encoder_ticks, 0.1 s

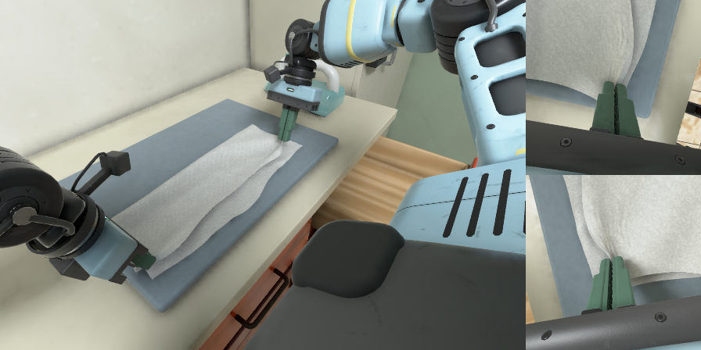R joints -13 119 16 70 -39 77 -109, 484 -552 945, -1 34 -94, 100 4 0, 2. L joints 123 3 -92 88 -84 65 -3, 456 -147 944, 1 -39 -92, -100 -3 0, 2. Torso joints 386. Head -52 40. Camera 174 -67 1299, 47 -61 -64, -79 -61 0
1901,3397,2225,2845,1604,2925,812,2,3451,2077,999,3055,1090,2792,2013,2,386,1453,2500

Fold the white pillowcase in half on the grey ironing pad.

1924,3378,2207,2874,1585,2915,821,0,3447,2080,991,3079,1078,2783,2036,1,386,1453,2500
